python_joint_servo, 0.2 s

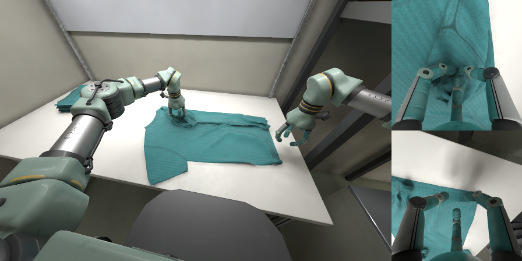R joints 97 46 -93 89 -122 112 22, 543 -293 84, 0 0 -100, -96 27 0, 36, tips 0 -26 147, 23 13 147, -23 13 147. L joints 92 25 -98 58 -117 90 16, 680 223 29, 18 0 -98, 97 17 17, 9, tips 0 14 143, 10 -6 142, -11 -6 142. Torso joints 258. Base. Camera 107 15 497, 70 14 -70, 19 -98 0
right.servo_j([1.689, 0.804, -1.629, 1.551, -2.127, 1.948, 0.382])
right.gripper.move(0.036)
right.move_thumb(0.000, -0.026, 0.147)
right.move_index(0.023, 0.013, 0.147)
right.move_middle(-0.023, 0.013, 0.147)
left.servo_j([1.602, 0.442, -1.717, 1.011, -2.037, 1.569, 0.285])
left.gripper.move(0.009)
left.move_thumb(0.000, 0.014, 0.143)
left.move_index(0.010, -0.006, 0.142)
left.move_middle(-0.011, -0.006, 0.142)
torso.move(0.258)
base.move(0.000, 0.000, 0.000)

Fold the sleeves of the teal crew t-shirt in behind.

right.gripper.move(0.037)
left.servo_j([1.601, 0.442, -1.717, 1.011, -2.038, 1.568, 0.286])
left.gripper.move(0.008)
left.move_thumb(0.000, -0.007, 0.131)
left.move_index(-0.015, 0.009, 0.123)
left.move_middle(0.015, 0.008, 0.123)
